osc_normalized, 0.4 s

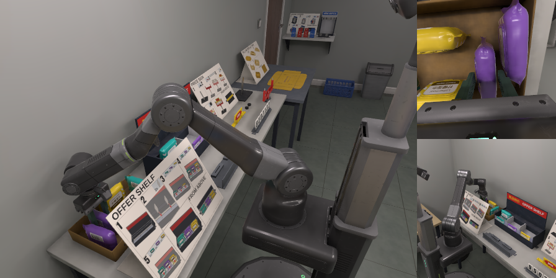R 639 294 74, 0 0 -100, 1 100 0, 42. Base. Camera 4 684 784, 37 -75 -54, -91 -42 -4

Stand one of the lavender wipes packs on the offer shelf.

[-0.002, -0.001, -0.014, 0.000, 0.000, 0.000, 0.50, 0.000, 0.000, 0.000]
